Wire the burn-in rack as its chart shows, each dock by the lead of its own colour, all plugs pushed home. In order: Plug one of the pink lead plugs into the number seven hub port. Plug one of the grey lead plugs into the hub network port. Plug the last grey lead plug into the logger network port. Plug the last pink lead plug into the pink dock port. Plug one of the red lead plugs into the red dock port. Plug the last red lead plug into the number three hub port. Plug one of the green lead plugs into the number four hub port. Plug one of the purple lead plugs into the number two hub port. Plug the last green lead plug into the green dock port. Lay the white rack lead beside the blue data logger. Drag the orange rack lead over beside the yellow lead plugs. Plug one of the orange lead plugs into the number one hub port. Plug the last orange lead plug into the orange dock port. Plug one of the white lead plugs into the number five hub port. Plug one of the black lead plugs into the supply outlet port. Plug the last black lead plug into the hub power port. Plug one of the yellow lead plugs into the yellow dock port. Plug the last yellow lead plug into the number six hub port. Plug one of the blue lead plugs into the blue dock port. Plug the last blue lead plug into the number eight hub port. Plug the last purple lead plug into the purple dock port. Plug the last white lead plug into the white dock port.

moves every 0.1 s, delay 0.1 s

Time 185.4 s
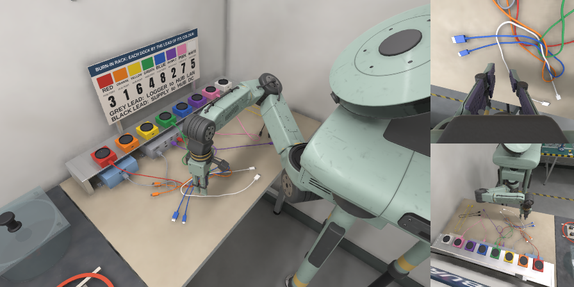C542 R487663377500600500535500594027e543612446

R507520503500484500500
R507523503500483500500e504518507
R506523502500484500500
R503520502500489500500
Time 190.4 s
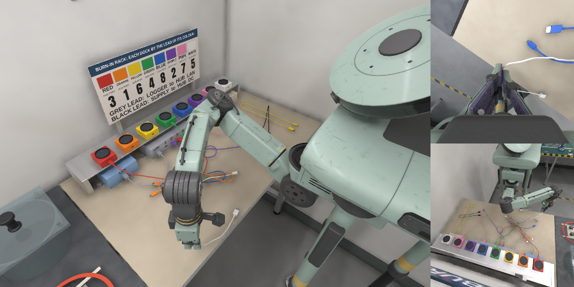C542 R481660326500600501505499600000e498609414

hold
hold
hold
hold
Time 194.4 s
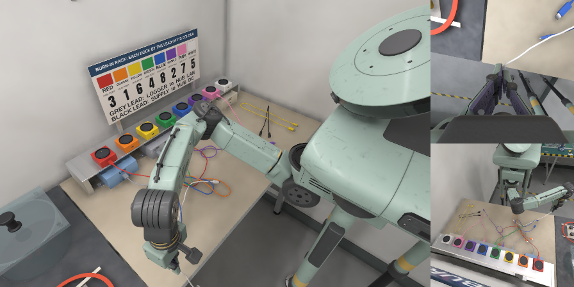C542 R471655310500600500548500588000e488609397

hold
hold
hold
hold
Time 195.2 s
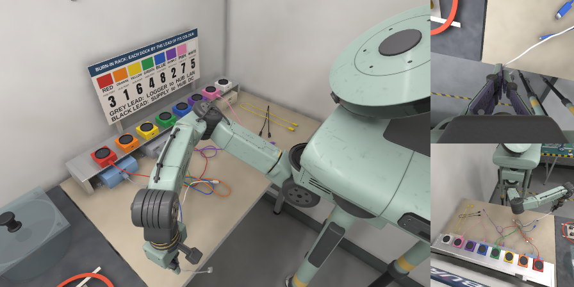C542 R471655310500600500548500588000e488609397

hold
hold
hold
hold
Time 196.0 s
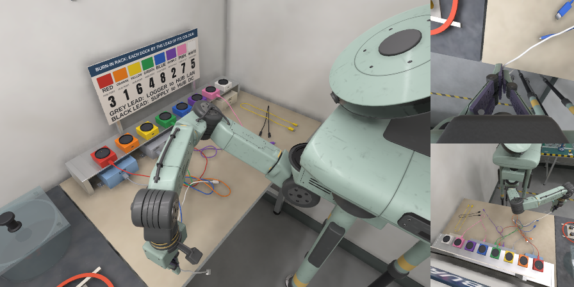C542 R471655310500600500548500588000e488609397

hold
hold
hold
hold
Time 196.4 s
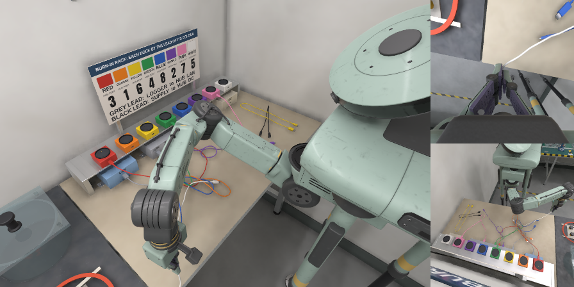C542 R471655310500600500548500588000e488609397

hold
hold
hold
hold
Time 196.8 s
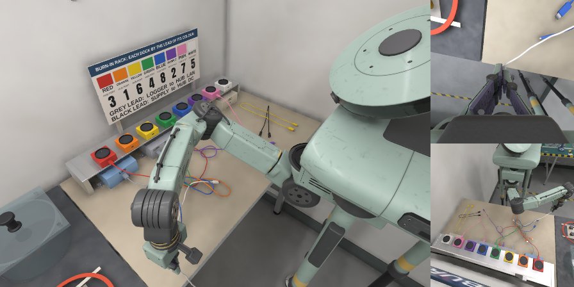C542 R471655310500600500548500588000e488609397

hold
hold
hold
hold
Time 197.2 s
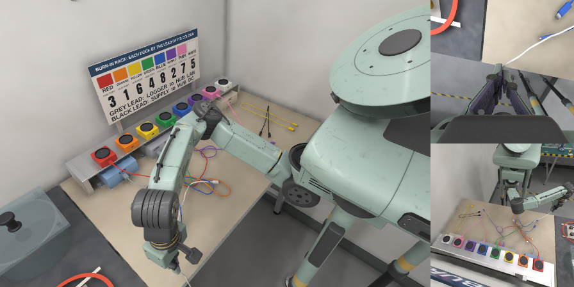C542 R471655310500600500548500588000e488609397

hold
hold
hold
hold
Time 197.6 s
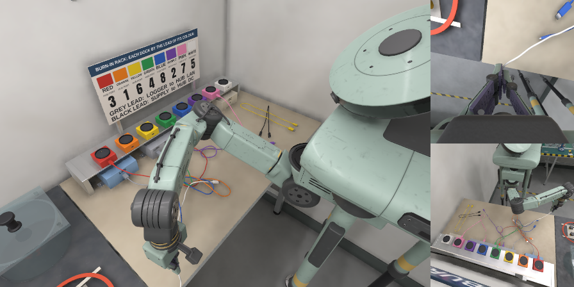C542 R471655310500600500548500588000e488609397

hold
hold
hold
hold
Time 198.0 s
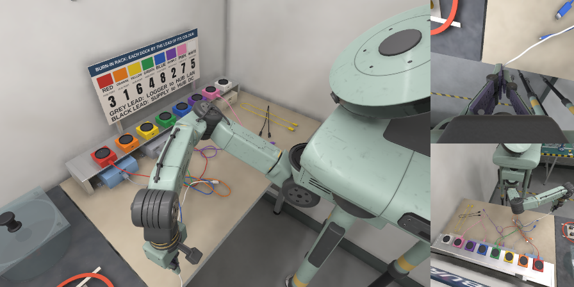C542 R471655310500600500548500588000e488609397

hold
hold
hold
hold
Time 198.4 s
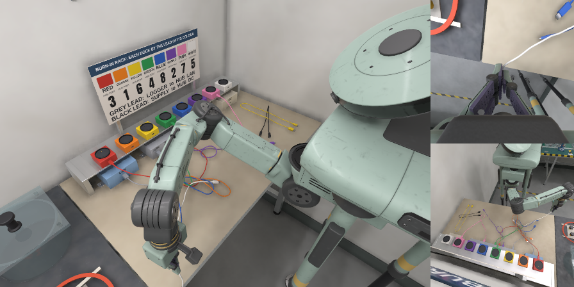C542 R471655310500600500548500588000e488609397

hold
hold
hold
hold
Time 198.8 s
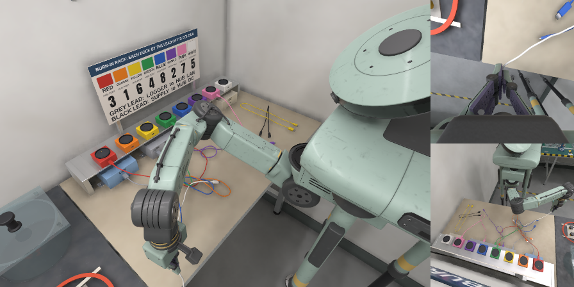C542 R471655310500600500548500588000e488609397

hold
hold
hold
hold
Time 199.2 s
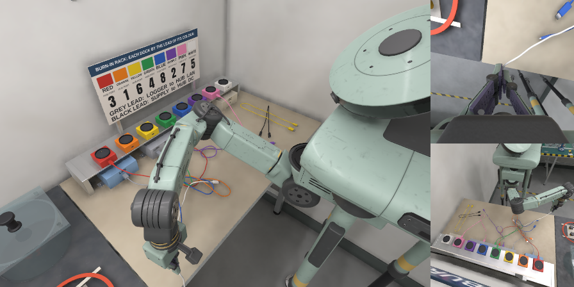C542 R471655310500600500548500588000e488609397

hold
hold
hold
hold
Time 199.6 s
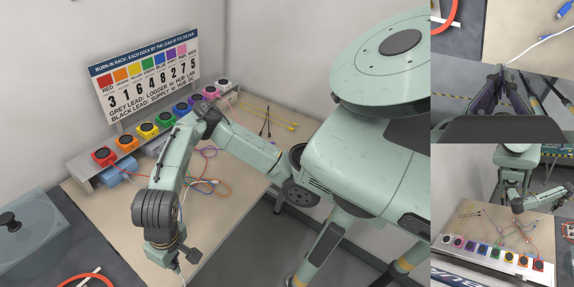C542 R471655310500600500548500588000e488609397

hold
hold
hold
hold
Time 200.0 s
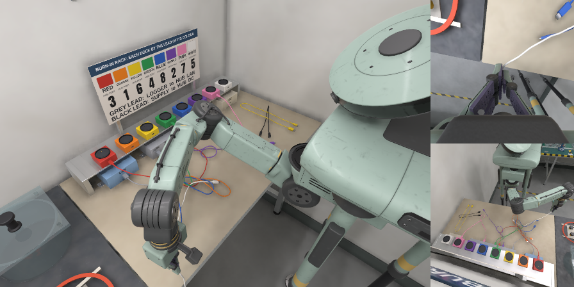C542 R471655310500600500548500588000e488609397

hold
hold
hold
hold
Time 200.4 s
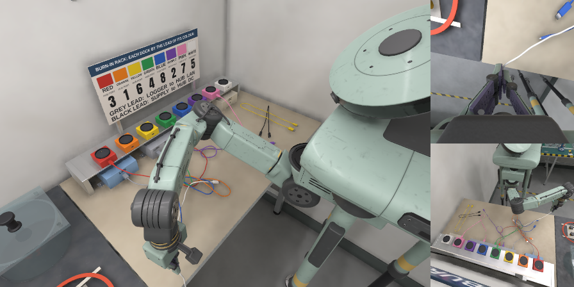C542 R471655310500600500548500588000e488609397

R498495498
R496490497
R495484494
R494481493
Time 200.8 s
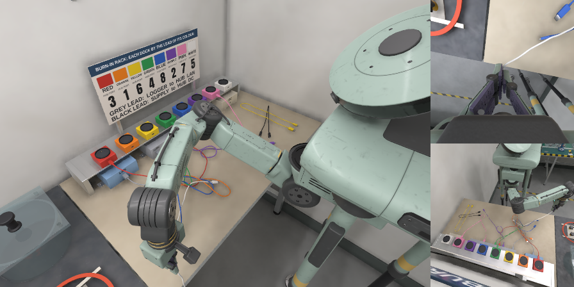C542 R469652309500600500548500588000e488609397

R494479493
R495479493
R495478494
R494477495
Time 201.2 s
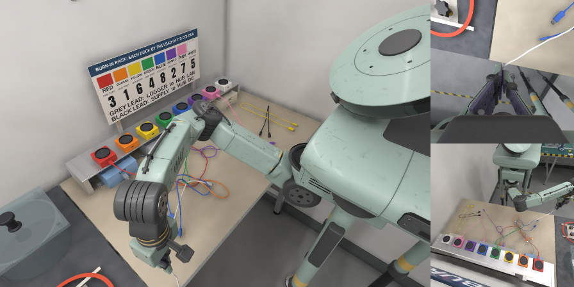C542 R467643306500600500548500588000e488606392

R493478494
R493479494
R494484494
R496489497
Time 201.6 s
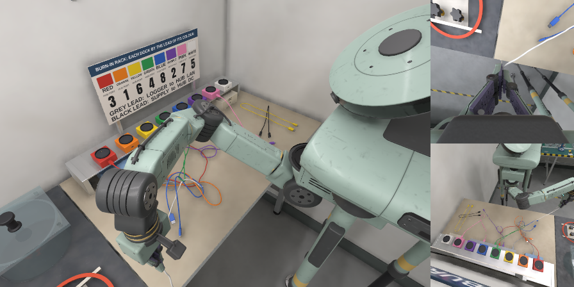C542 R464634304500600500548500588000e488602387

R498494499
R499498500
hold
hold
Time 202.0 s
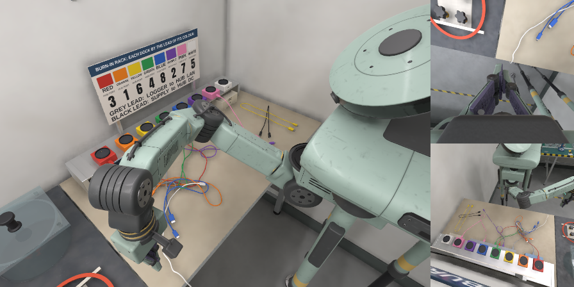C542 R463632304500600500548500588000e488601385

hold
hold
hold
hold
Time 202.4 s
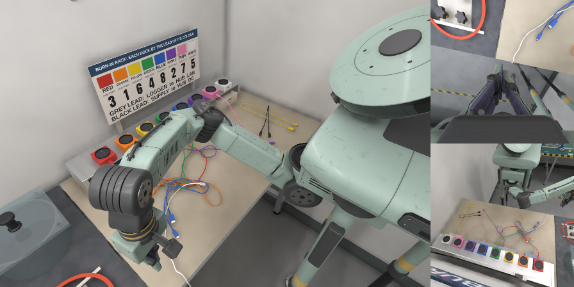C542 R463632304500600500548500588000e488601385

hold
hold
hold
hold
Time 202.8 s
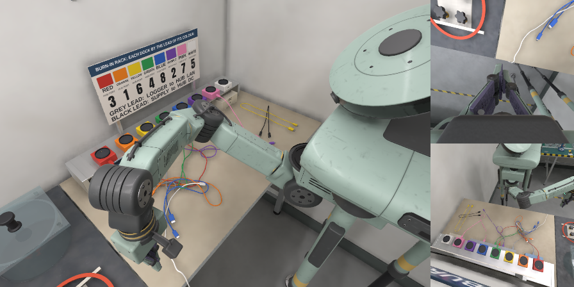C542 R463632304500600500548500588000e488601385

hold
hold
hold
hold
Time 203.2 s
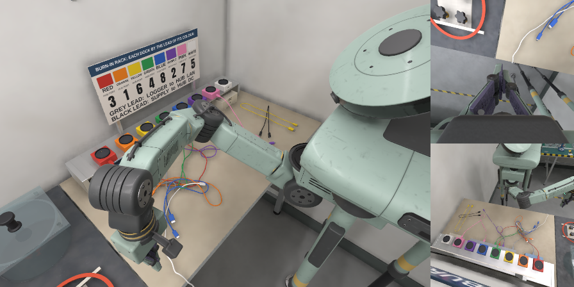C542 R463632304500600500548500588000e488601385

hold
hold
hold
hold
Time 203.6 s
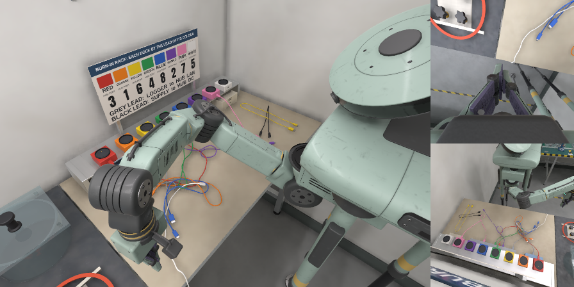C542 R463632304500600500548500588000e488601385

hold
hold
hold
hold
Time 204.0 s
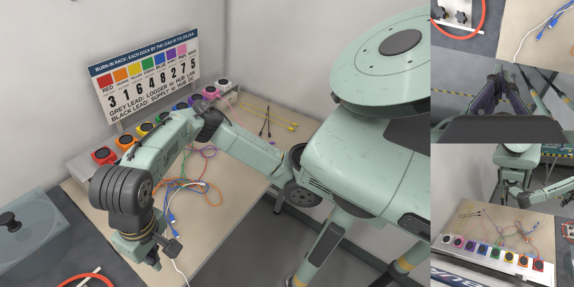C542 R463632304500600500548500588000e488601385

hold
hold
hold
hold
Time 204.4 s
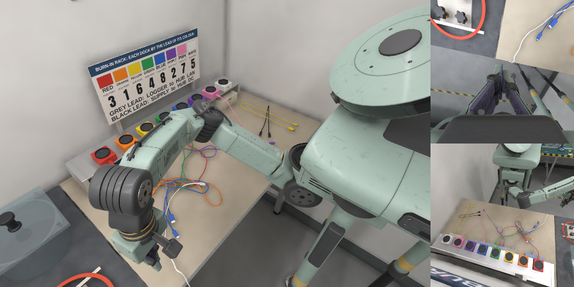C542 R463632304500600500548500588000e488601385

hold
hold
hold
hold
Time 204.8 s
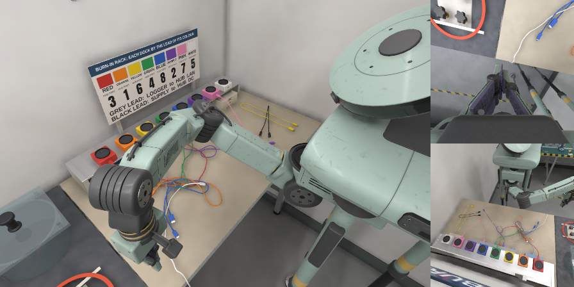C542 R463632304500600500548500588000e488601385

R499506507500504500517
R497512515500508500500e504501517
R495518523500512500500
R495520527500516499500
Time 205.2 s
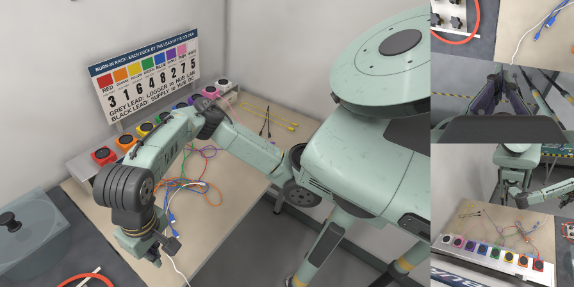C542 R463636308500600500555500584000e489602389

R495523528500517499500
R495524529500517500500
R494523529500517500500
R493523531500518500500
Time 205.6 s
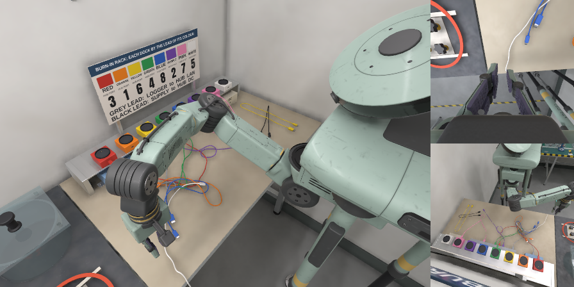C542 R461645320500600500574500568017e492605400

R493522530500517500500e512504526
R494522531500517500500
R495522530500518500500
R495522528500517500500
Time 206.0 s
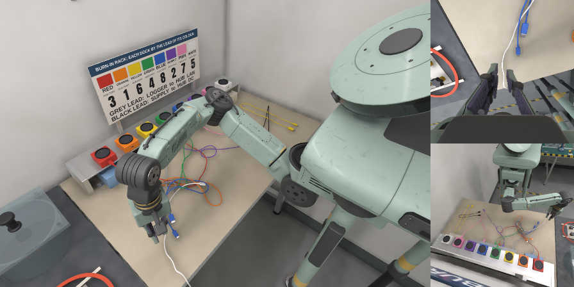C542 R458655333500600500588500547017e497607412

R495527524500515500500
R497532520500513500500
R498529514500510500500
R499519508500506500500e503504505
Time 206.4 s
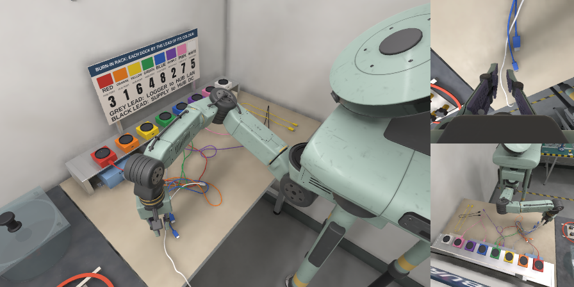C542 R457667342500600500596500527017e501612420

R499510503500503500500
hold
hold
hold
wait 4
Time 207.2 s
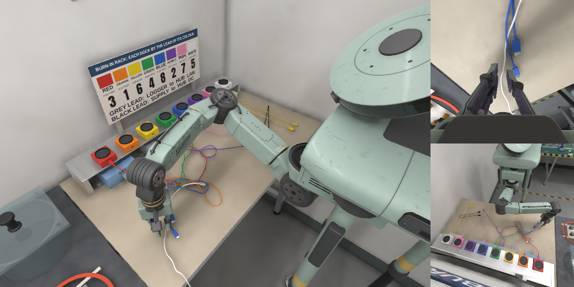C542 R456671344500600500597500523017e502613422

hold
R501502500500502500500
R501505500500504500500
R501508500500506500500
R501510500500506500500
R501511500500505500500
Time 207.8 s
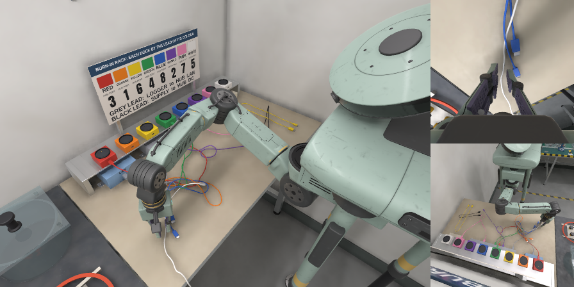C542 R456672344500600500598500518017e502613422

R501512500500504500500
R500510500
R500506499
hold
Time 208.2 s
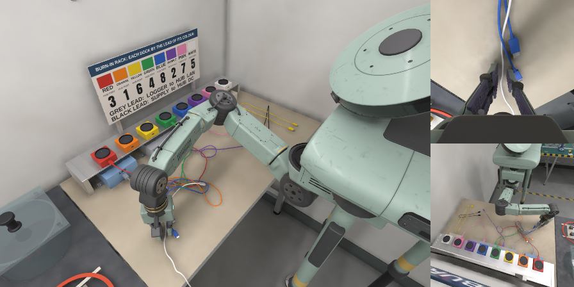C542 R457677344500600500599500513017e502615422

hold
hold
R500500501500500500483
hold
hold
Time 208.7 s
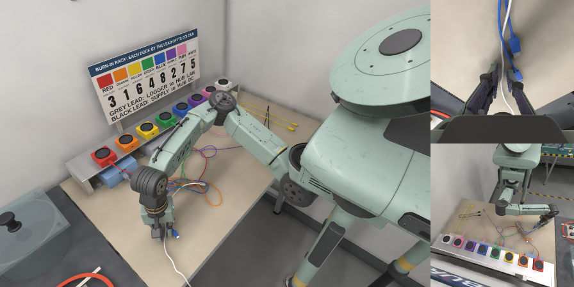C542 R457678343500600500599500513016e501615422

hold
hold
hold
hold
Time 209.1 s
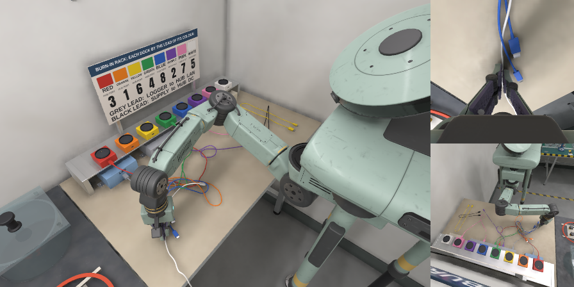C542 R457678344500600500599500513001e501615422

hold
hold
hold
R501500495
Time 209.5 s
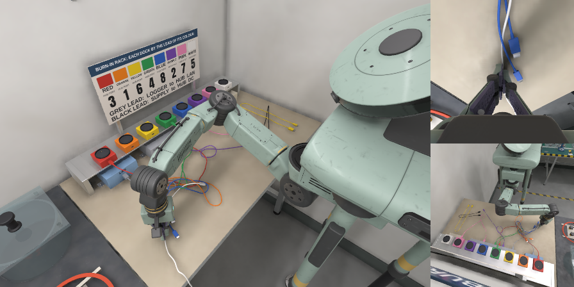C542 R457678344500600500599500513000e501615422

R502500490500499500500
R504501485
R505501482
R505501480500499500500
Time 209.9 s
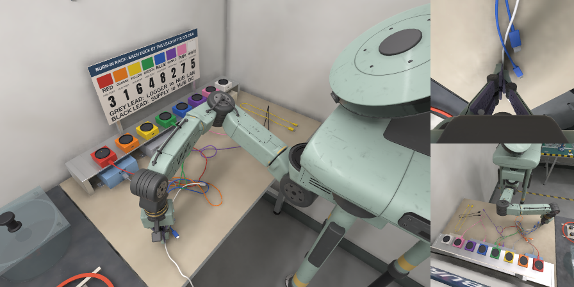C542 R458678340500600500599500513000e500615420

R505501479e491496485
R504501479500499500500
R504501479
R503501479499499500500
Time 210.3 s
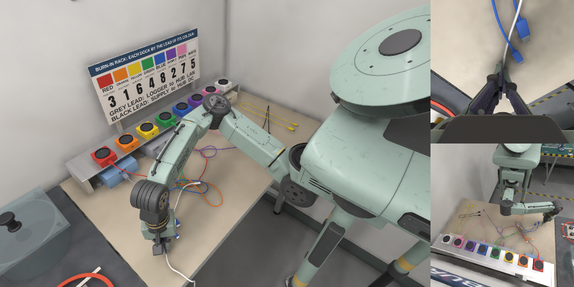C542 R460678332500600500599500514000e496614414

R503501479499499500500
R503501482500499500500
R502501487500499500500
R501501493
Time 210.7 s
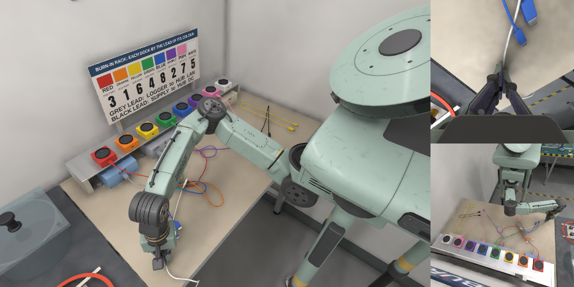C542 R461678324500600500599500516000e492614408

R500501497
hold
hold
hold
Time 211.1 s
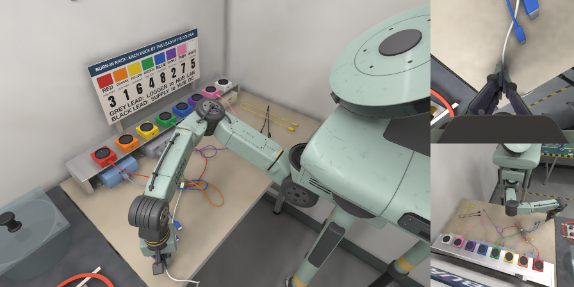C542 R461678322500600500599500516000e491614407

hold
hold
hold
hold
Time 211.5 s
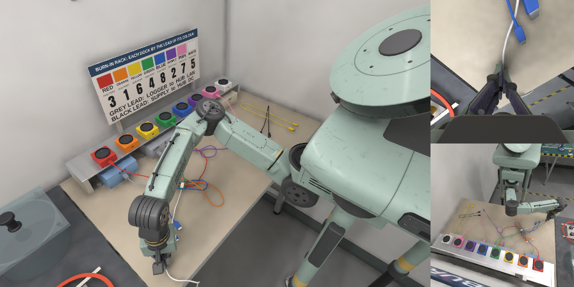C542 R461678322500600500599500516000e491614407

hold
R499501498
R498501495
R498501492500499500500
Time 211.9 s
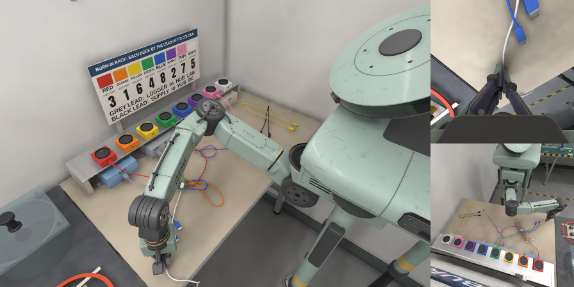C542 R461678322500600500599500516000e491614407

R499501490
R500501489
R501501489499499500500
R501501489
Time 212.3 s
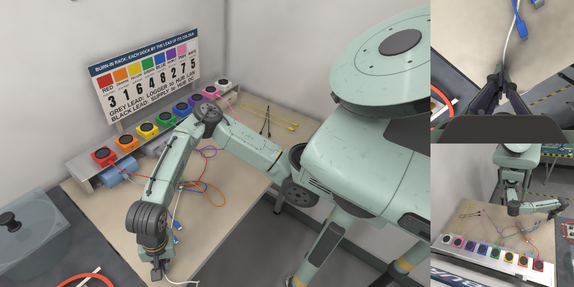C542 R461678319500600500599500517000e489614404

R500501488500499500500e496497490
R500500488500499500500
R500500489500499500500
R500501492
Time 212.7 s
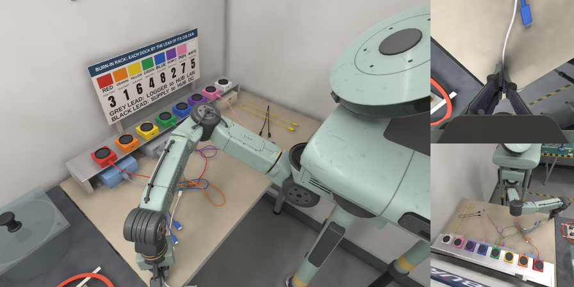C542 R461678313500600500598500519000e487613400

R499501494500499500500
hold
hold
hold
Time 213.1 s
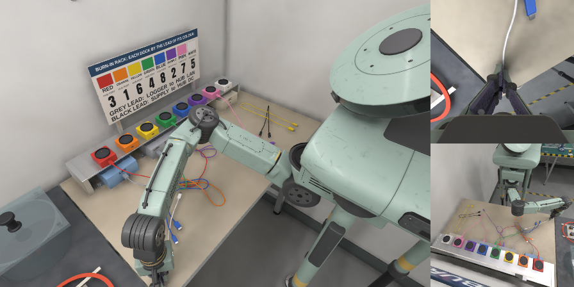C542 R461678311501600500598499520000e486613397

hold
hold
hold
hold
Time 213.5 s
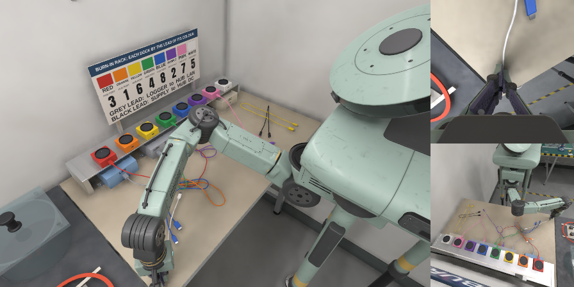C542 R461678311501600500598499520000e486613397

hold
hold
hold
hold
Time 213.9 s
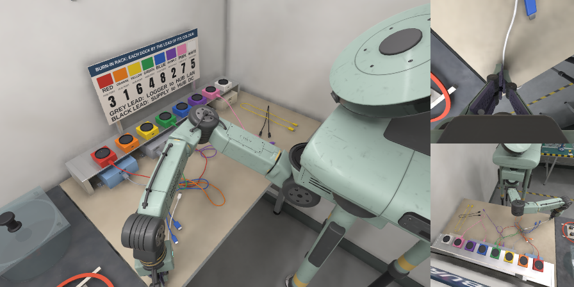C542 R461678311501600500598499520000e486614397

hold
R499501500
R495501503
R490501507
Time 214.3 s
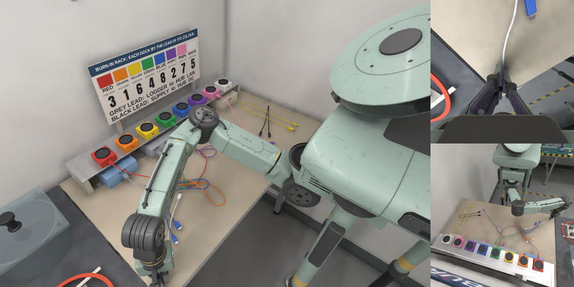C542 R461678311501600500598499520000e486614397

R485501514500501501500
R482501518500502501500
R479500519
R479500518500501500500e503501508
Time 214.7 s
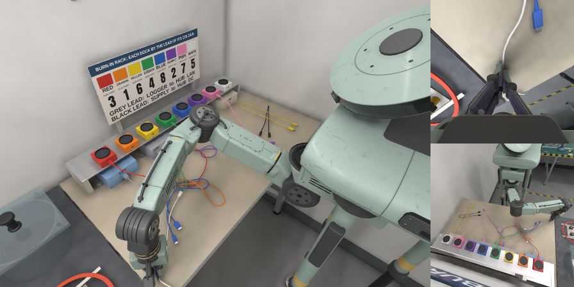C542 R456678314500600500598500519000e487615400

R479500517500501500500
R478500517
R479500516500501500500
R479500516
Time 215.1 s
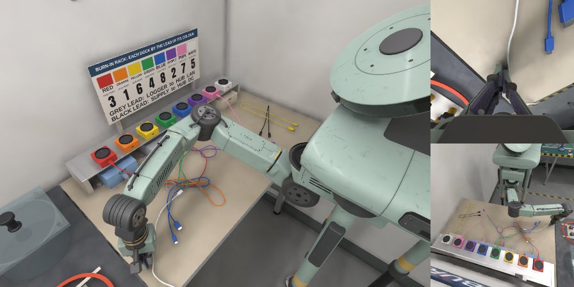C542 R446678323500600500598500517000e488616403

R480500516500501500500
R481500517e502500503
R482500517501502501500
R480499518
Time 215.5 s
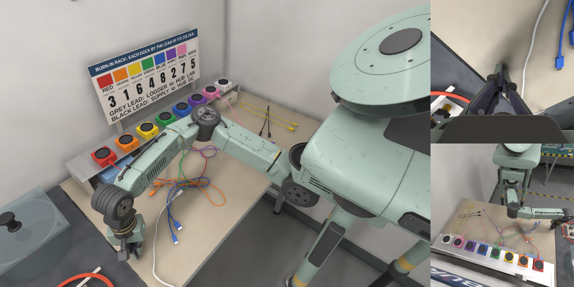C542 R439678329501600499599499516000e488618405

R479499518500501500500
R478500518
R478499517500501500500
R480498516e499500499
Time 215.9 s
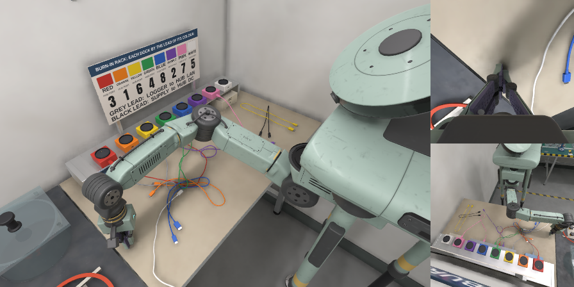C542 R429677338501600500599499514000e488619406

R484500512500501501500
R489502508
R494502505
hold
